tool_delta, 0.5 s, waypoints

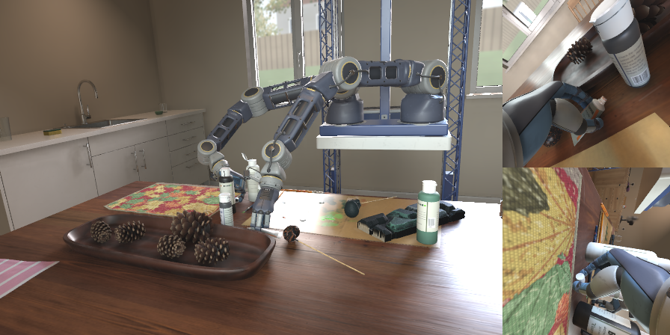R -80 404 1198, -2 77 -64, 100 -1 -3, 4, tips 12 26 104, 13 50 105, 6 37 56, -9 34 50. L -9 402 915, -13 99 3, 27 1 96, 29, tips 13 -17 105, 20 -58 105, 5 -59 106, -9 -34 55. Camera 416, -2 24 97, 100 7 0

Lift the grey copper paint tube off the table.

R500500500500500500496t500506498i500494498m500500499r500501499 L500499500500500500482t501485496i499508498m500508497r500500497
